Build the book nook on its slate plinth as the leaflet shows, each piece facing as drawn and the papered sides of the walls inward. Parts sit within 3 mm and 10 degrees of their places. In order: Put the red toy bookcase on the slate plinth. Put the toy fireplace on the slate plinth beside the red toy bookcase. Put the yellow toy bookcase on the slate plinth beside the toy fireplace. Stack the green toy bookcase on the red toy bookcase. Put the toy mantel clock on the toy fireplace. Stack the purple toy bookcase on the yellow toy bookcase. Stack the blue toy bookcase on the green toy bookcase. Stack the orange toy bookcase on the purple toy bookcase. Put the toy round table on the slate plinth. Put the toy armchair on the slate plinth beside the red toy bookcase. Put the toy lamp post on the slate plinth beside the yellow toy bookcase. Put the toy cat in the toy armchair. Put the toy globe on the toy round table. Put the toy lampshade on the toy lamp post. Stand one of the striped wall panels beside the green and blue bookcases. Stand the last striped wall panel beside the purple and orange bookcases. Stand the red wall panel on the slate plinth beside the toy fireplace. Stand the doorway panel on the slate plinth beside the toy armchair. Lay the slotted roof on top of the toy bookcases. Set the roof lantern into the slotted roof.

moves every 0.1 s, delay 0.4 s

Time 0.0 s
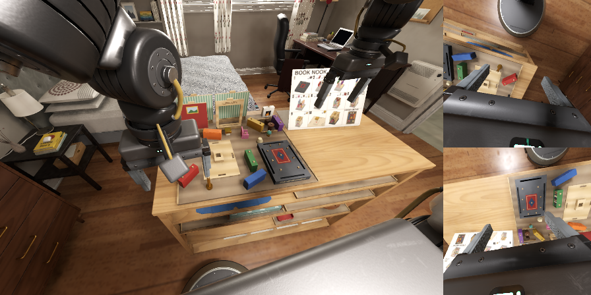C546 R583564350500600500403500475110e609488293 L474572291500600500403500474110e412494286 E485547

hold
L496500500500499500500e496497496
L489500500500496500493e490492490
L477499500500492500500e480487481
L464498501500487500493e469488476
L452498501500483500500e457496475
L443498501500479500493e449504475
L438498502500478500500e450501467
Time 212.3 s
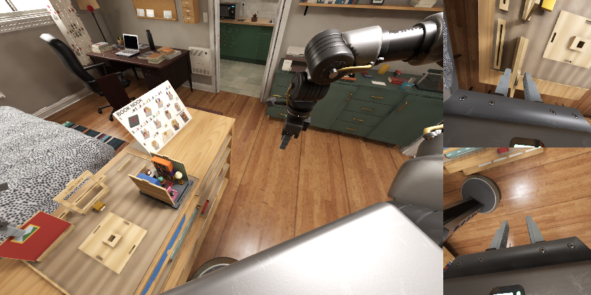C548 R554605343500600500538500592037e608516322 L333639281500600500592500462027e339545225 E482548

hold
hold
L500497500
L500494500
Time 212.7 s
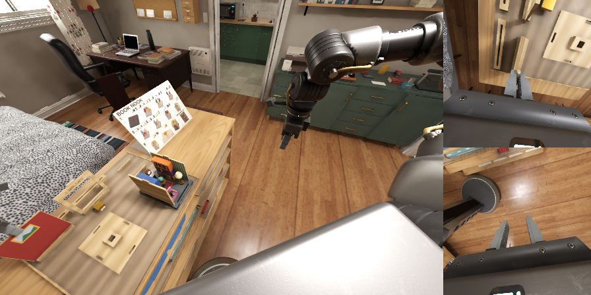C548 R554605343500600500538500592037e608516322 L333639281500600500592500462005e339545226 E482548

L500489500
L501484500
L505479504
L510477509
L520480518500500499500
L529486528
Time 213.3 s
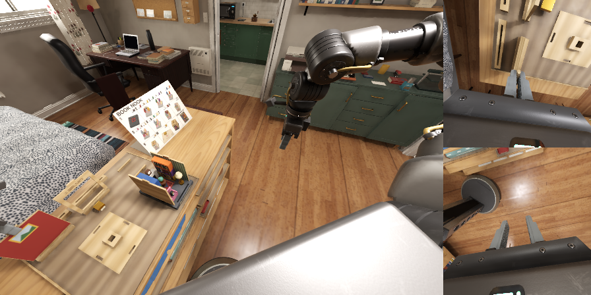C548 R554605343500600500538500592037e608516322 L333637281500600500592500462005e340545225 E482548

L538493537
L543498543501500500500
L546500546
L547501545502500499500e517494546
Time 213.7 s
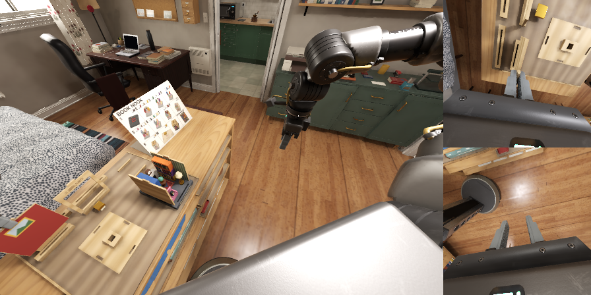C548 R554605343500600500538500592037e608516323 L337629285500600501593500462005e340541227 E482548

L547500545
L546500544
L546501544501500500500
L546501545502500499500
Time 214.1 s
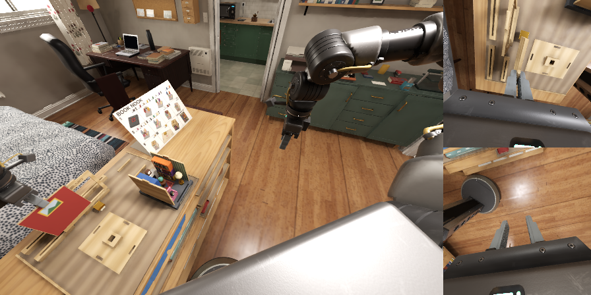C548 R554605343500600500538500592037e608516322 L353627301500600501593500462005e344539243 E482548

L546501545
L546500545502500499500
L545501543
L543501540
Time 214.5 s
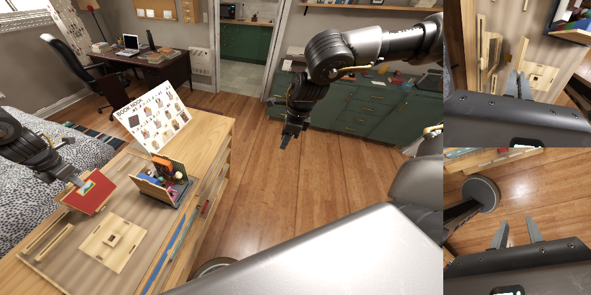C548 R554605343500600500538500592037e608516322 L372628319501600503593500462005e354537263 E482548

L538503532501500500500
L532504522e526501521
L523505510
L515505502501500500500
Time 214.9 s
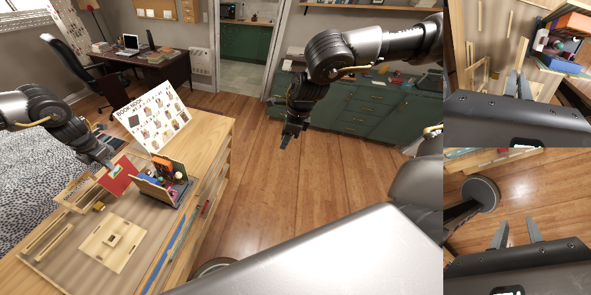C548 R554605343500600500538500592037e608516322 L391628337502600504593500462005e368539280 E482548

L508505498
L505503498
hold
hold
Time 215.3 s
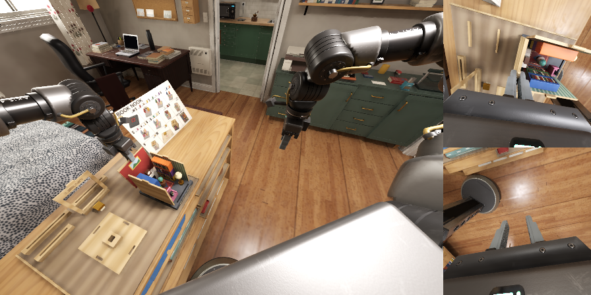C548 R554605343500600500538500592037e608516322 L404630346502600505593500462005e379540290 E482548

hold
hold
hold
hold
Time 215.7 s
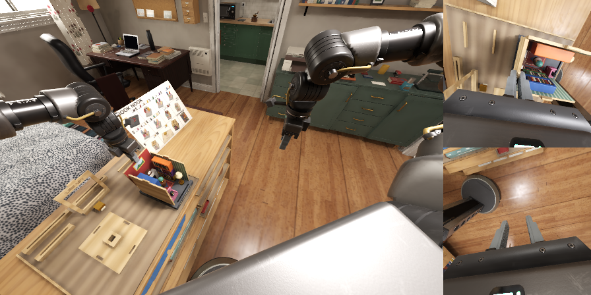C548 R554605343500600500538500592037e608516323 L407632346502600506593500462005e380541291 E482548

hold
hold
hold
hold
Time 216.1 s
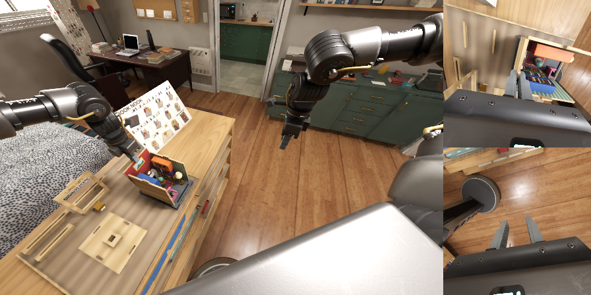C548 R554605343500600500538500592037e608516322 L407632346502600506593500462005e380541290 E482548

hold
L500501499
L501502498
L501503498
L501502499
L500503500
L500504500
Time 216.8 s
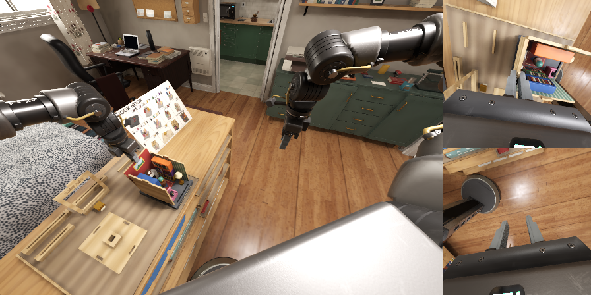C548 R554605343500600500538500592037e608516322 L407632346502600506593500462005e380541290 E482548

L499504498
L499503497
L500503499498500501500
L502503504496500501500
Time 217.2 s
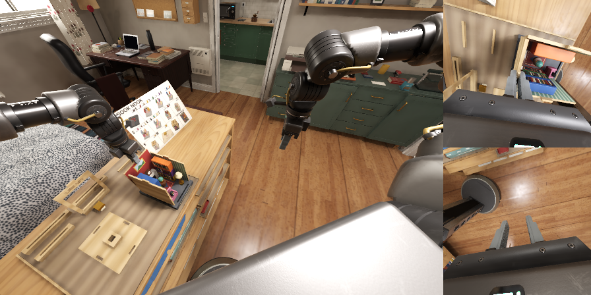C548 R554605343500600500538500592037e608516322 L407633346502600506593500462005e380542291 E482548

L503505505495500502500
L503507505496501502500
L501507502
L500506501
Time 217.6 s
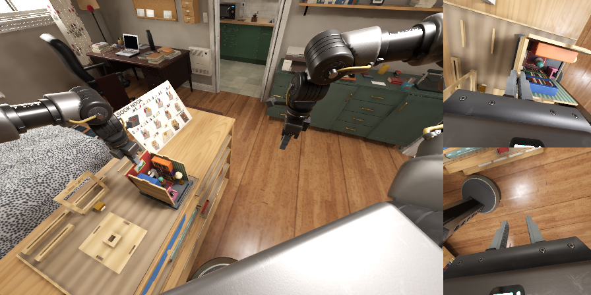C548 R554605343500600500538500592037e608516323 L408635346502600504593500462005e382543292 E482548

L499505499
L500504499
L500502500
hold
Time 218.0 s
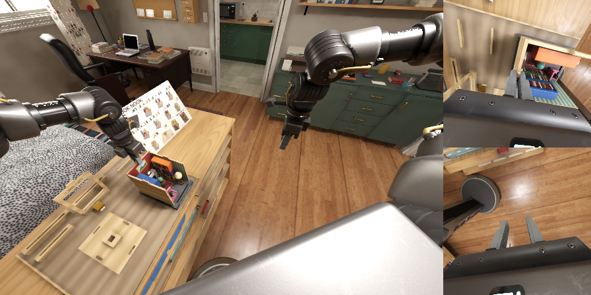C548 R554605343500600500538500592037e608516322 L408637347500600500592500462005e386545294 E482548

hold
hold
hold
L500500500500500500515
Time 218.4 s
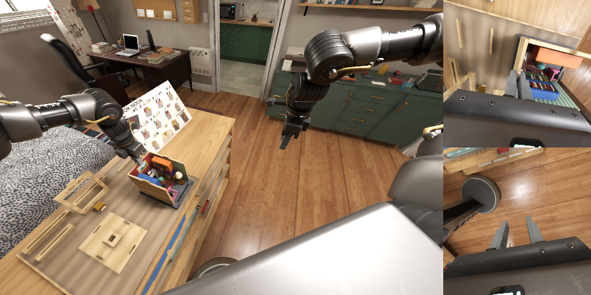C548 R554605343500600500538500592037e608516323 L408638347500600500592500462005e386546295 E482548

hold
L500500500
L500499500
L500496499
L499491499
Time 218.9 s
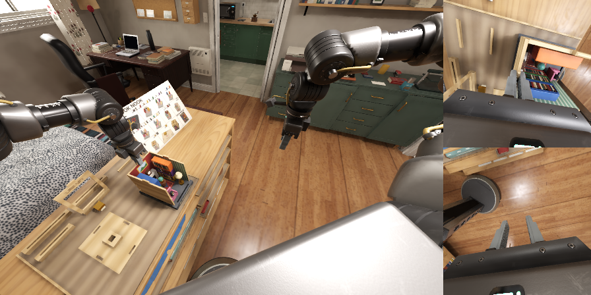C548 R554605343500600500538500592037e608516323 L408638347500600500592500462009e386546295 E482548

L499482499
L498474499
L491469496
L481471491500500500504
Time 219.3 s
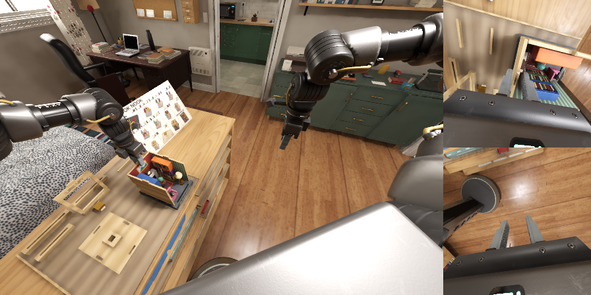C548 R554605343500600500538500592037e608516322 L408638347500600500592500462020e386545295 E482548

L467480485
L455490480500500499507
L444498476
L441502474
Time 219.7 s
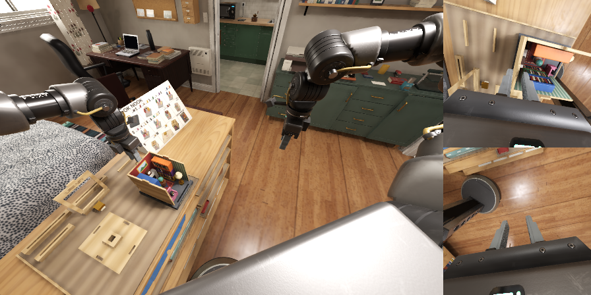C548 R554605343500600500538500592037e608516322 L405627346500600500592501462020e382537291 E482548

L440505473
L441505473
L442505475e477500473
L445505476
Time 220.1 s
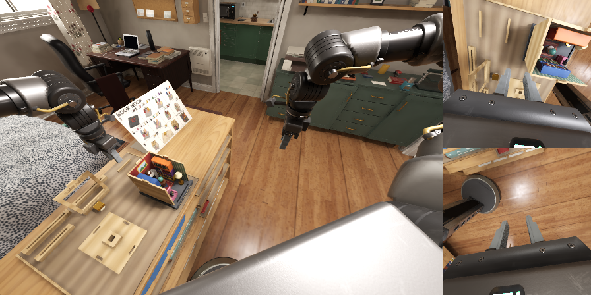C548 R554605343500600500538500592037e608516322 L387624338500600501592500462027e369536280 E482548

L455507480
L467508485
L481508492
L491506496
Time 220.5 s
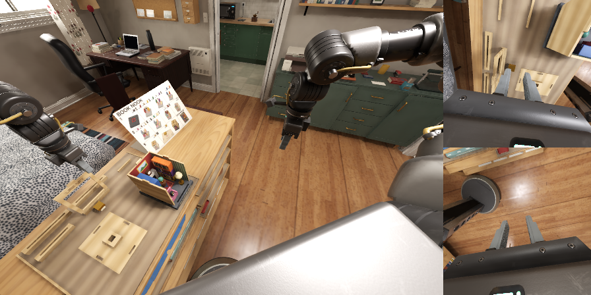C548 R554605343500600500538500592037e608516322 L363626328501600500592500461027e359536269 E482548

L498503499
L500501500
hold
hold
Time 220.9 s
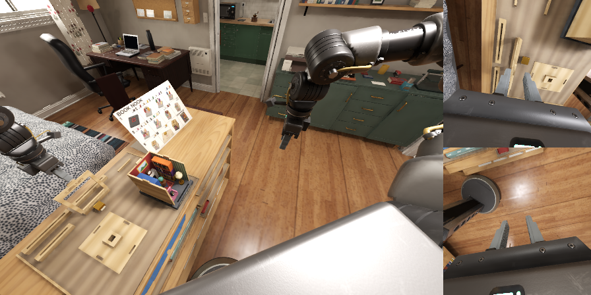C548 R554605343500600500538500592037e609516323 L351629323501600500592499461027e356538265 E482548

hold
L500502500
L499505500
L499511500
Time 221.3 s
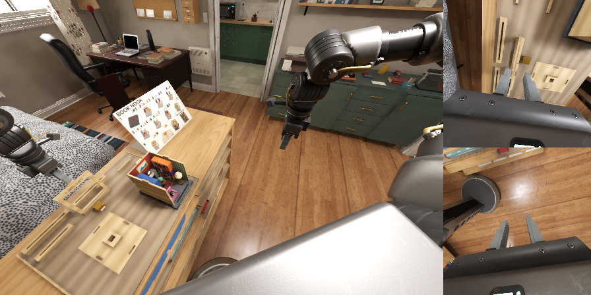C548 R554605343500600500538500592037e608516322 L351629323500600500592500462027e355539265 E482548

L499516500499499501500
L499519500
L499518500500500500500
L499513499
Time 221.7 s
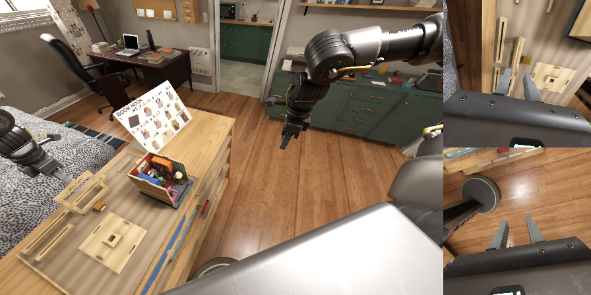C548 R554605343500600500538500592037e608516322 L351630323500600500592500462027e355539265 E482548

L500508499
L501504500
hold
L500500500
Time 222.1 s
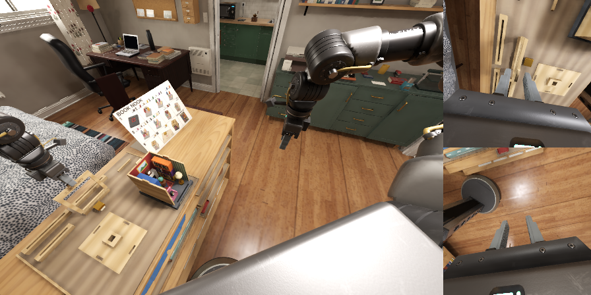C548 R554605343500600500538500592037e608516322 L350637323500600499593500462027e356543267 E482548

L500500500500500500473
hold
hold
hold
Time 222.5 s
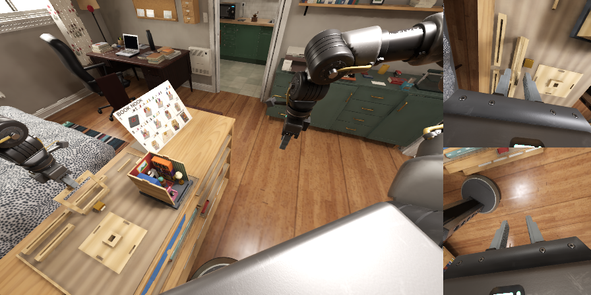C548 R554605343500600500538500592037e608516322 L350639323500600500592500462027e356545267 E482548

hold
hold
hold
hold
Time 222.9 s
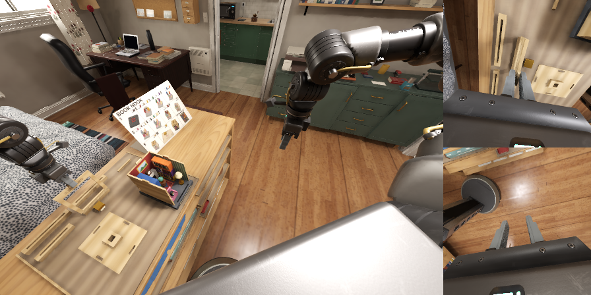C548 R554605343500600500538500592037e608516322 L350639323500600500592500462006e356545267 E482548

L500497499
L500494499
L500487500
L501481500
L503471500
L507464500
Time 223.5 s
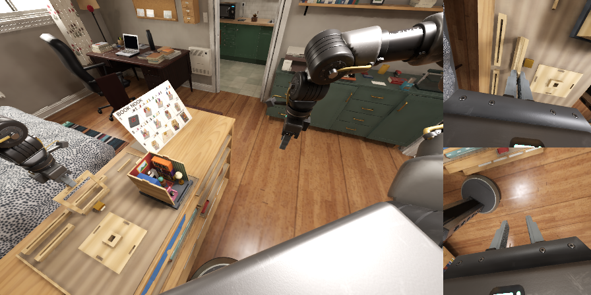C548 R554605343500600500538500592037e608516322 L350639322500600500592500462005e356545267 E482548

L517458501
L528456501500500500500
L541456502e508468497
L550457502e513464501
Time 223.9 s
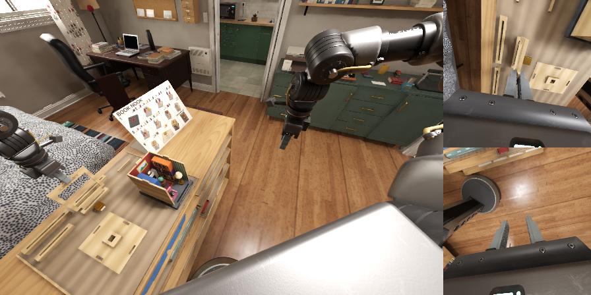C548 R554605343500600500538500592037e608516322 L351630323500600500593500462005e355540265 E482548

L556458502500500499500e517463504
L557459502501500499500e521463505
L557460502e523465506
L557461502e527464507
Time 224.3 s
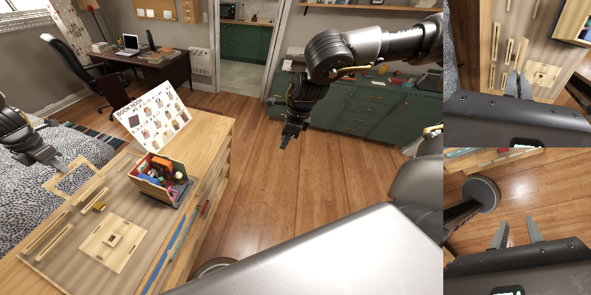C548 R554605343500600500538500592037e608516323 L366611323500600501592501462005e359526264 E482548

L559464503501500499500e529467509
L560472503e528475511
L562482502e527485516
L565492503500500499500e528491520
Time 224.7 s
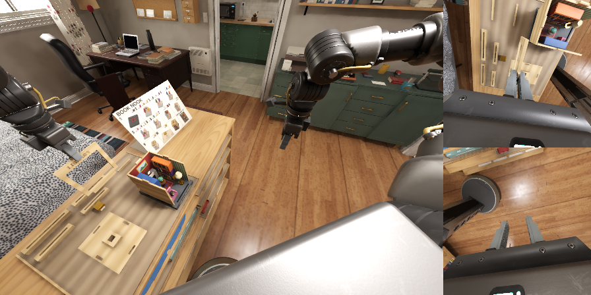C548 R554605343500600500538500592037e608516322 L386596324500600502593501462005e364515265 E482548

L566501503501500499500e530496524
L567507503501500499500e533500527
L568510502501500499500e537502528
L567511503
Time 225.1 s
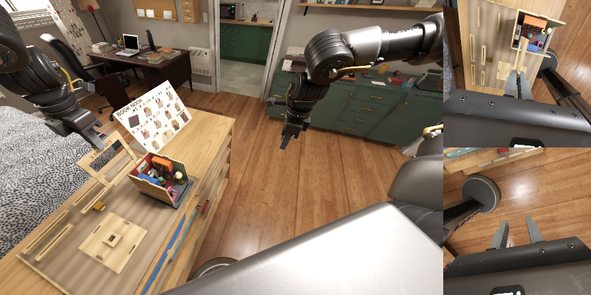C548 R554605343500600500538500592037e608516323 L410586325500600503593501462005e376504270 E482548

L559515502501500499500
L548521502
L532531501501500499500
L517539501
